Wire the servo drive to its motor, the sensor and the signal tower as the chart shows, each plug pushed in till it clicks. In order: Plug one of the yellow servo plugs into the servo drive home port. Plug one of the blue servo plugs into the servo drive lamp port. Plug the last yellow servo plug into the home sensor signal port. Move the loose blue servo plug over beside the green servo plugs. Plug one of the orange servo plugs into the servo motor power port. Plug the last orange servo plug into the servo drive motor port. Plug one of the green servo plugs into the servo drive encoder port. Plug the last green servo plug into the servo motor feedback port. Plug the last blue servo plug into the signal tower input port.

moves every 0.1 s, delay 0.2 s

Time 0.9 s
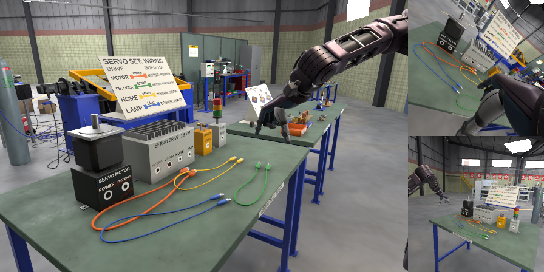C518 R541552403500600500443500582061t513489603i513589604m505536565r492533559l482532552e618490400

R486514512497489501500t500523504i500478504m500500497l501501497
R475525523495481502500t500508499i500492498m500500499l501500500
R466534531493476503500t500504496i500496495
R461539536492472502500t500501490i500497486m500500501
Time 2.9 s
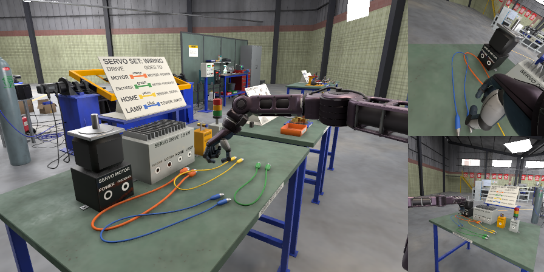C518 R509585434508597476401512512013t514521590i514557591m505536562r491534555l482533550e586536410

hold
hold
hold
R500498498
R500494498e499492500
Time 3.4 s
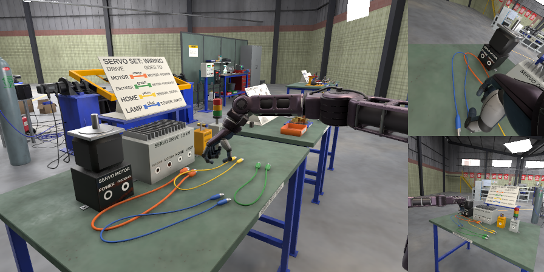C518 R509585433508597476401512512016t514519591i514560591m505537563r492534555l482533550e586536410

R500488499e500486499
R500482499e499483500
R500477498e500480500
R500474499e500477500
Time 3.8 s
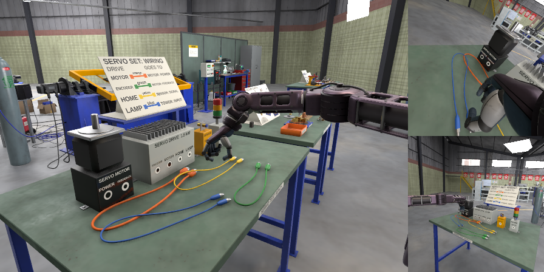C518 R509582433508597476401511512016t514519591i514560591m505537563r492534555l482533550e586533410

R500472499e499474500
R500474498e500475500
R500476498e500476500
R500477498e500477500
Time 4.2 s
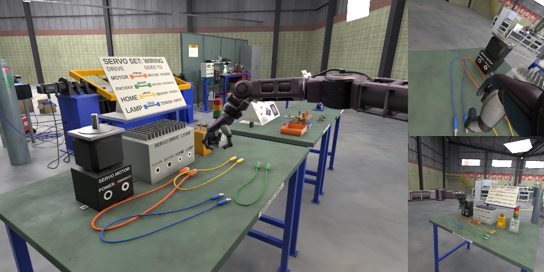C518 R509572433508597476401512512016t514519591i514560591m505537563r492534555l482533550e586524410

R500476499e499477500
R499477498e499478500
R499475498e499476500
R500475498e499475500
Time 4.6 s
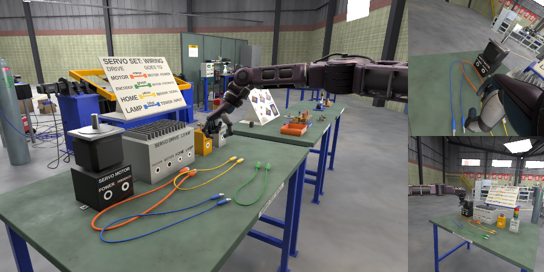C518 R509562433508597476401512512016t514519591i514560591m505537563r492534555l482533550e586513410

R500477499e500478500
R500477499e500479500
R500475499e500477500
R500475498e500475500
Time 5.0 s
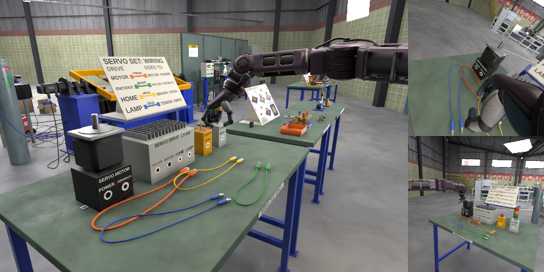C518 R509553433508597476401511512016t514519591i514560591m505537563r492534555l482533550e586504410

R500474498e500474500
R500474498e499475500
R500476498e500477500
R500481498e499480500
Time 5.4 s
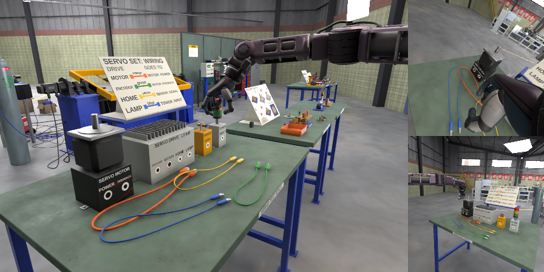C518 R509544433508597476401512512016t514519591i514560591m505537563r492534555l482533550e586496410

R500485498e500483500
R499491499e499489499
hold
hold
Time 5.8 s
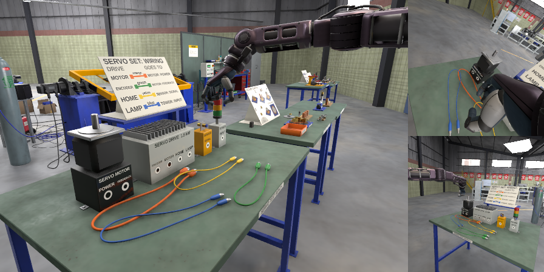C518 R509537433508597476401512512016t514519591i514560591m505537563r492534555l482533550e586487410

R500499498
hold
hold
B500499501
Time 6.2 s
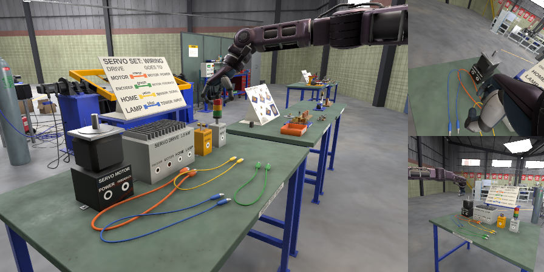C518 R509537433508597476401512512016t514519591i514560591m505537563r492534555l482533550e586487410

B502496507
B505491517
B509484529
B512477541
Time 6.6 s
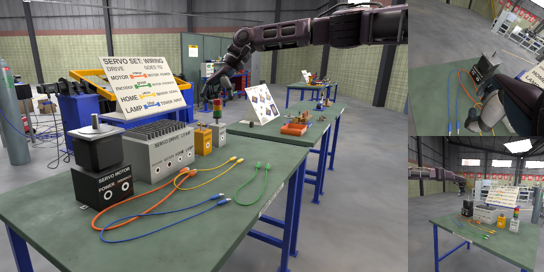C518 R507537433509597477401511510016t514519591i514560591m505537563r492534555l482533550e585487412

B516472551
B519467560
B521463567
B523460573
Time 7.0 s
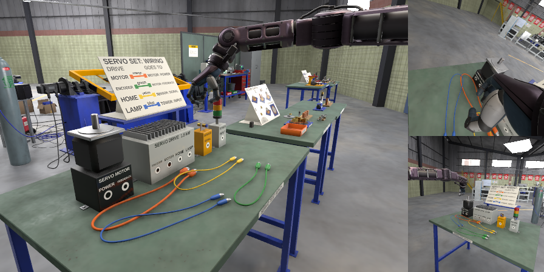C518 R497537431512597478401511498016t514519591i514560591m505537563r492534555l482533550e578487418

B525459577
B526457581
B526456582
B525457579
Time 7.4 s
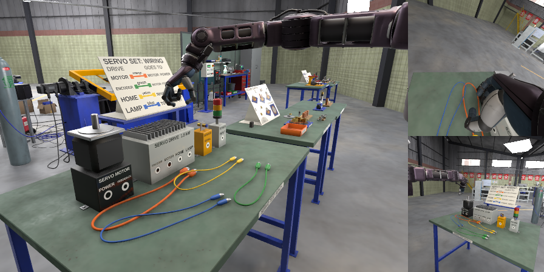C518 R479537426516597481403511476016t514519591i514560591m505537563r492534555l482533550e561487430

B524459576
B523461572
B520465565
B517469556
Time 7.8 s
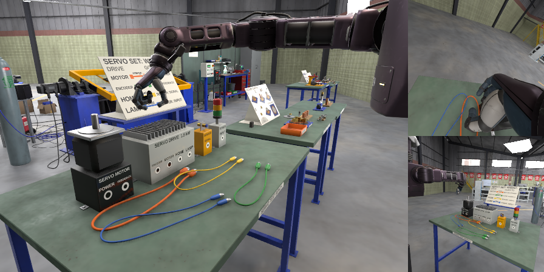C518 R461537415520597485411512455016t514519591i514560591m505537563r492534555l482533550e540487438

B514474547
B511480537
B508487524
B504493513
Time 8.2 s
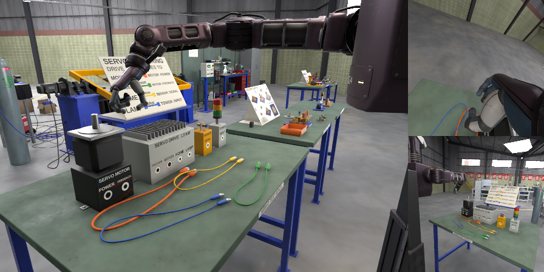C518 R451537406522597489420512442016t514519591i514560591m505537563r492534555l482533550e524487441

B500496507
B497493511
B496487522
B494479535
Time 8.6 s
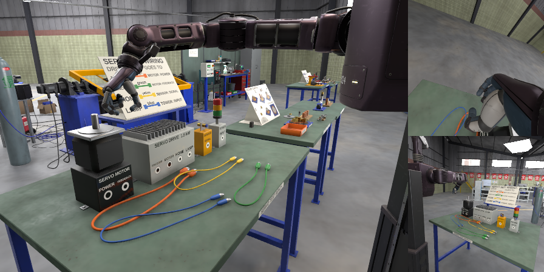C518 R449537402523597490422512438016t514519591i514560591m505537563r492534555l482533550e519487442

B492473546
B491467555
B490462563
B489458570
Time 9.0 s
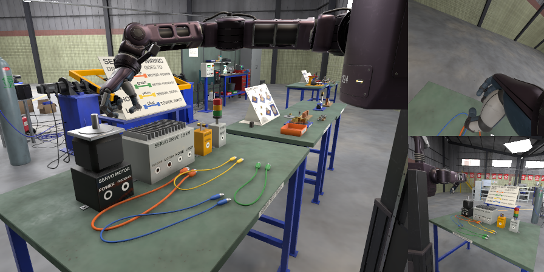C518 R451537393524597492431512429016t514519591i514560591m505537563r492534555l482533550e516487441

B488455576
B488453579
B488452580
B488453580
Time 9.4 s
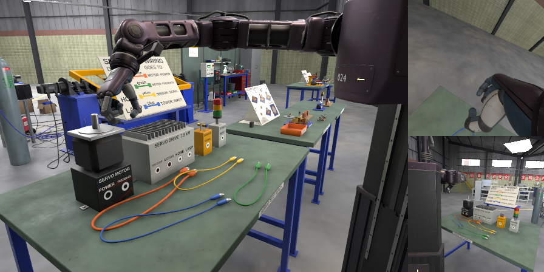C518 R457537377525597498448512415016t514519591i514560591m505537563r492534555l482533550e510487438

B488454578
B488455575
B489458570
B490463563
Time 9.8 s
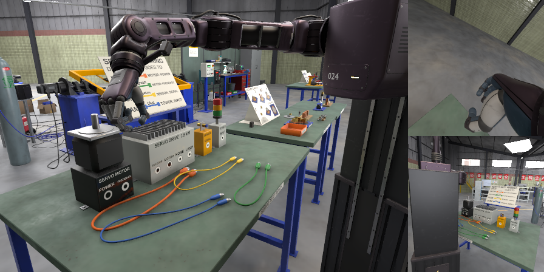C518 R467537363525597504469512406016t514519591i514560591m505537563r492534555l482533550e505487434

B491468555
B493474545
B495480534
B496487522
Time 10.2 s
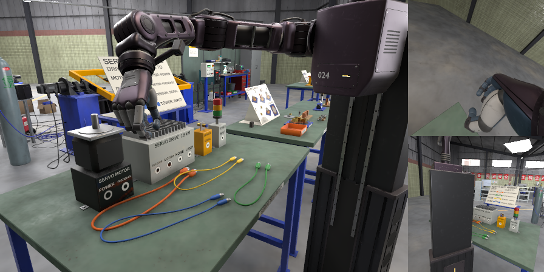C518 R475537355524597507483511402016t514519591i514560591m505537563r492534555l482533550e502487431

B498494510
hold
hold
hold
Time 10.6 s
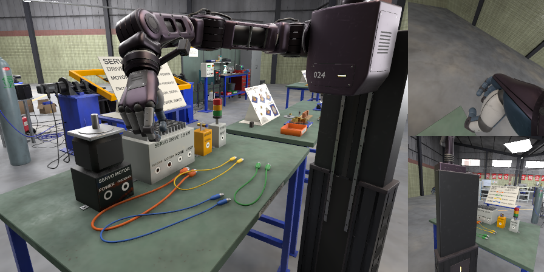C518 R478537352523597509489512401016t514519591i514560591m505537563r492534555l482533550e500487429

hold
hold
hold
hold
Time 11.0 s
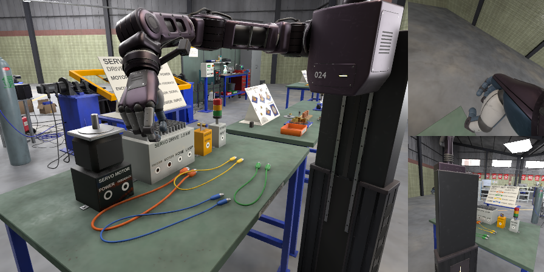C518 R478537352524597509489512401016t514519591i514560591m505537563r492534555l482533550e500487429

R506506514500497499500
R510514530500494499500
R514523549500490498500
R517527559499488497500
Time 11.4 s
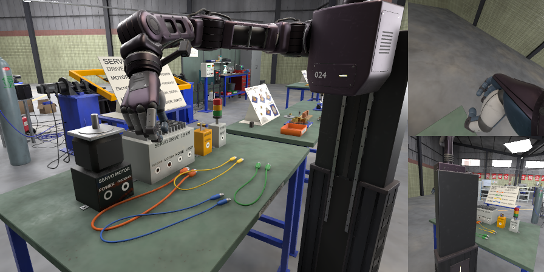C518 R480539357524597510492512401016t514519591i514560591m505537563r492534555l482533550e498488436

R519530565500486496500e489515560
R520531565500486496500e494514557
R520531564501486496500e499514554
R519530564501486496500e503515553
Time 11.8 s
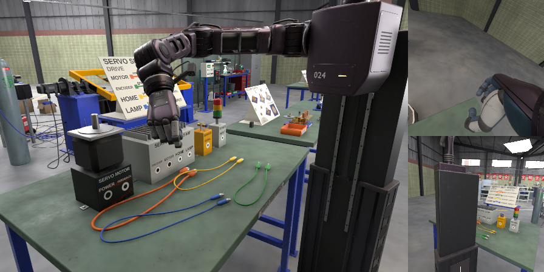C518 R486551381525596513510511401016t514519591i514560591m505537563r492534555l482533550e494493458

R518530566501487496500e506516551
R517530567501487496500e509514549
R516529567501488496500e511509546
R516529567501488497500
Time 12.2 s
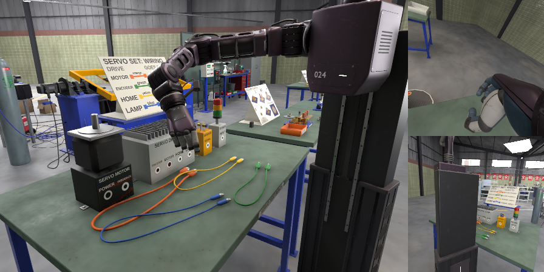C518 R492561402527595517525510404016t514519591i514560591m505537563r492534555l482533550e495497473

R515528566501488497500
R515528566501488497500
R515528566502489497500
R515528566502489497500
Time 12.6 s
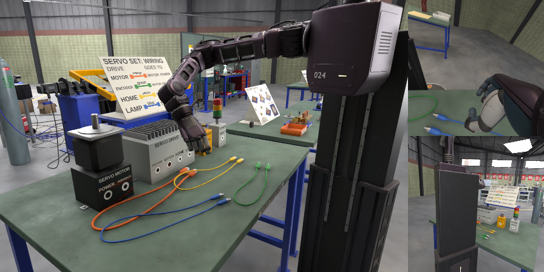C518 R498572428528594522540510409016t514519591i514560591m505537563r492534555l482533550e500501490

R514527565502489497500
R513527564502489497500
R513527562502490497500
R513526561502490497500
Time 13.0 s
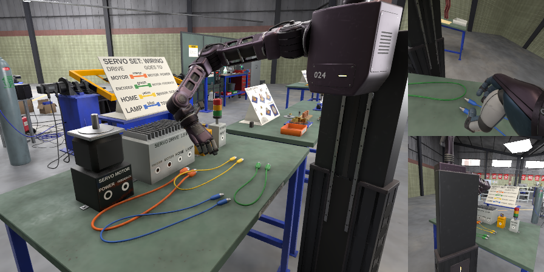C518 R504583454528592528553509416016t514519591i514560591m505537563r492534555l482533550e507503503

R513525559502490498500
R513525558502490498500e508501509
R513524557502490498500e506503506
R512524556502490498500e504505503
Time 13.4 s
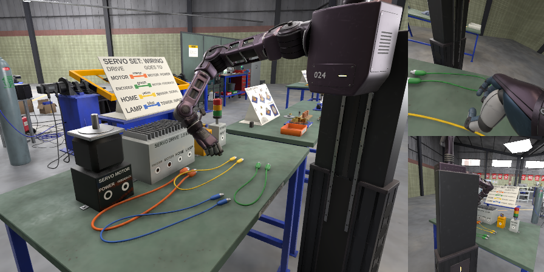C518 R510594481527590534566508425016t514519591i514560591m505537563r492534555l482533550e513504510

R512524557502490498500
R511523555502490499500
R510520548502492499500
R508516537502493499500
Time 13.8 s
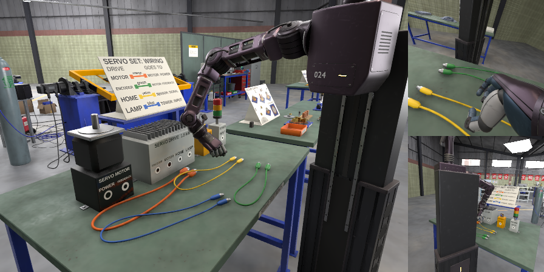C518 R514603501525589538574508433016t514519591i514560591m505537563r492534555l482533550e514506511

R506509521
R503503508
hold
hold
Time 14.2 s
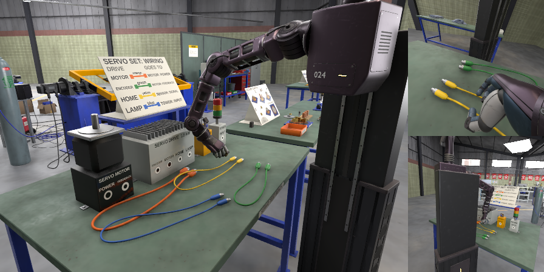C518 R517608514523588541579508439016t514519591i514560591m505537563r492534555l482533550e515510511

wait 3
R500499498
hold
R500500498
hold
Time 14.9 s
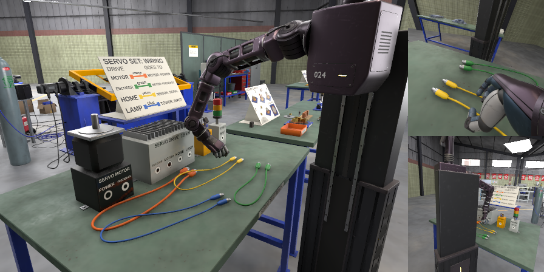C518 R517608514523588542579508439016t514519591i514560591m505537563r492534555l482533550e515510511

hold
hold
R507502506
R515505514500501500500t500501500
R523508524500502500500i500499500
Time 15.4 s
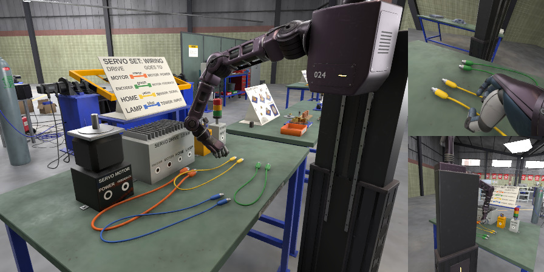C518 R517608514523588542579508439016t514519591i514560591m505537563r492534555l482533550e515510511

R528510529500503500500i500499500
R530512532t500503499i500497499m500500499r500500499l500500499
R528513529500502501500t500499500i500500501r499500500l501500500
R521516520t500502499i500498499r500500499
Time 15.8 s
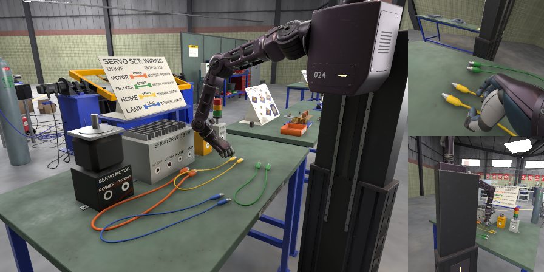C518 R527613525525588541577508437015t514521590i514559591m505537563r492534555l482533550e519512514

R513519512t500499501i500500501r500500501
R506519504500501500500
R502514501
R500507499500500500500
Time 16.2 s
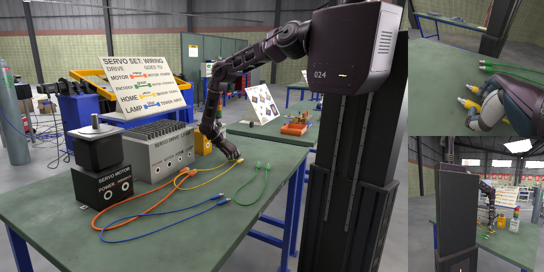C518 R533620531525588540576508436014t514521591i514558592m505537562r492534556l483533550e521518513

R500503499
hold
Re503502502
hold
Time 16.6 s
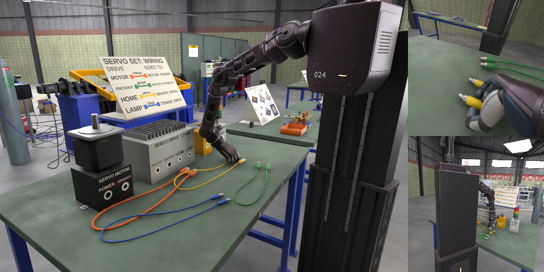C518 R533622531525588540576508436014t514520591i514558592m505537562r492534556l483533550e521521512

hold
hold
R500500499
R500501499t501506500i501495500
R501501499
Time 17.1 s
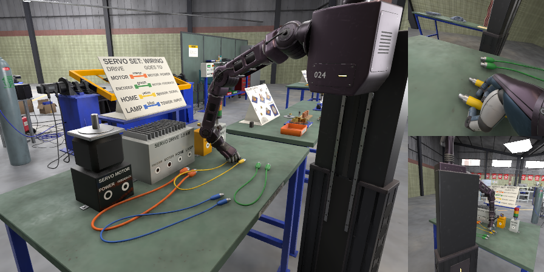C518 R533622531525588540576508436014t514520591i514558592m505537562r492534556l483533550e522521513

Ri501495500m500500501
Rt500498500i500495500
Rt499497499i500495500
Ri500495500
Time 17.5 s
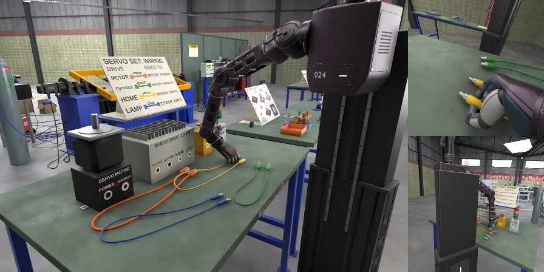C518 R534622531525588540576508436007t515525591i515553592m505537561r492534556l483533550e522522512

R500499499i501494499
R500493499i501494500
R500486499t500503499i500498498r500500499
R501478499t501508497i501495496m500500498r500500498l500500498
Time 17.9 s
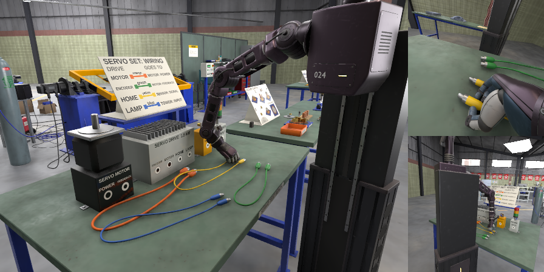C518 R533622531525588540576508436008t514522591i515548592m505537562r492534556l483533550e522521513

R501473499t502512495i502492493m500500497r500500497
R501475499i502490494
R501480499t501510496i502488494m500500497r500500498l501500498
R500488498m500500497r500500498
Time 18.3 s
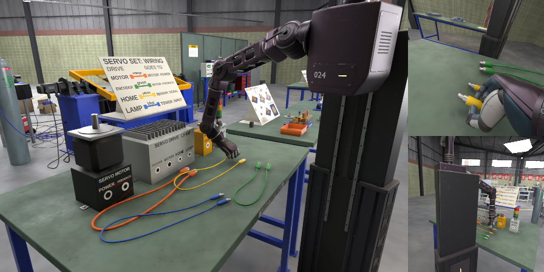C518 R533614531525588540576508436005t515525590i517548592m505537560r492534554l482533548e522511517

Ri501488493r500500498l501500498
Rt501510495m500500497r500500498l500500498
hold
R501499499m500500498r500500498l500500498
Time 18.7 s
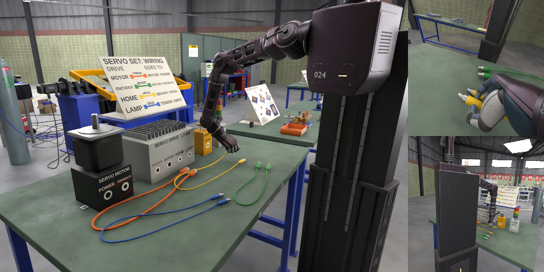C518 R533610531525588540576508436005t514525591i515547592m505537557r492534551l483533546e522508518

Rm500500498r500500498
hold
hold
R495498494501494501500t501514493i503485490m500501499r500501499l500501499
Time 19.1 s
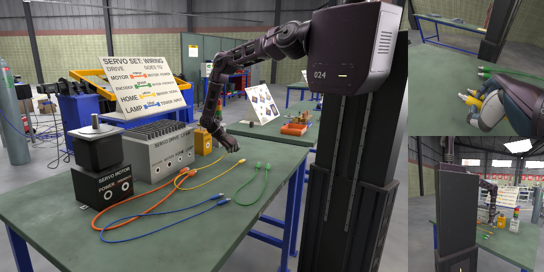C518 R534610531525588540576508436005t515525591i515548592m505537554r492533549l482533544e522508519

R489496488501488503500t502515492i504484489
R482495481502482505500
R479494478502478506500r499501499l500501499
R476493476502475506500
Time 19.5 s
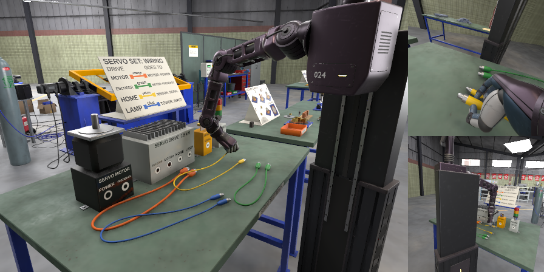C518 R530609528516588544584511446005t515525591i515548592m505538553r492534548l482534543e522506518

R476493476502475506500
R476493477501475507500
R476493477500475507500
R476493477500474507500r500501499l500501500
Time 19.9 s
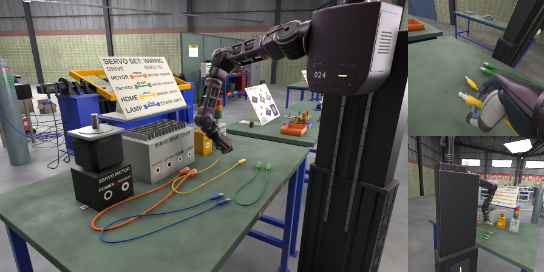C518 R519606519494588548595519477005t515525591i515548592m505538553r491535547l482535543e520505517

R477493477499474507500
R477494478499475507500
R476494478498475507500
R476496478498475506500
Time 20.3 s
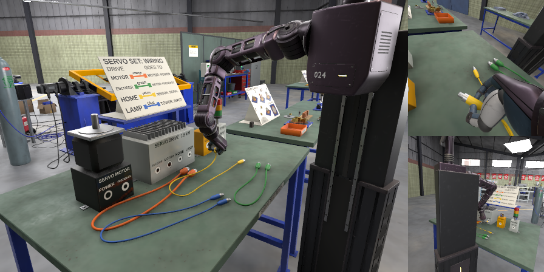C518 R509604511470586540595528510005t515525591i515548592m505538553r491536547l482535543e519504516

R476497479497475506500
R477499479497475506500
R477501479496475506500
R476503479496474505500e494502493
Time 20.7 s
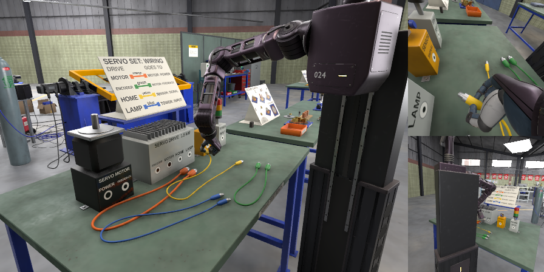C518 R499603502452584524584537539005t515525591i515548592m505538553r491536547l482536543e517505515

R475505480495474505500
R475508480495474504500
R477509481495476504500
R479508483496479503500
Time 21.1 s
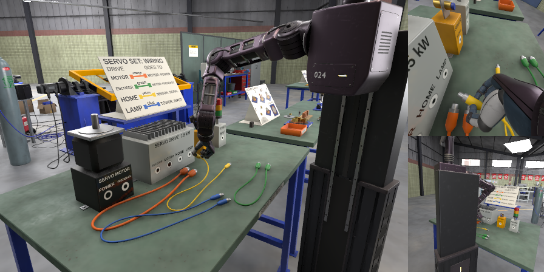C518 R490604495443582504567544560005t515525591i515548592m505538553r491536547l482536543e516506513

R484506486496483502500
R491504492497490501500
R497502496
R500500499500499501500
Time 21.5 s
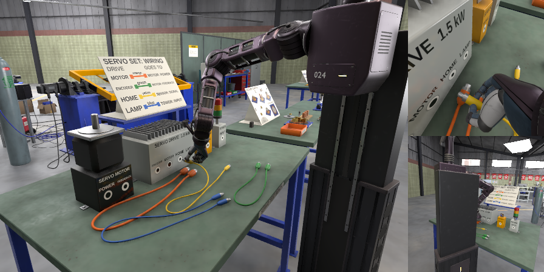C518 R482607488442580484548549573005t515525591i515548592m505538553r491536547l482536543e514508511

hold
hold
hold
hold
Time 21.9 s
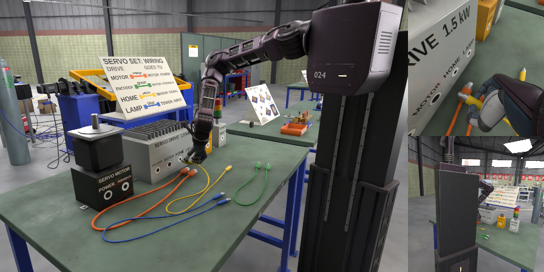C518 R481608488442579482546550574005t515525591i515548592m505538553r491536547l482536543e514508510

hold
hold
hold
Rt500515492i504484488r500501500
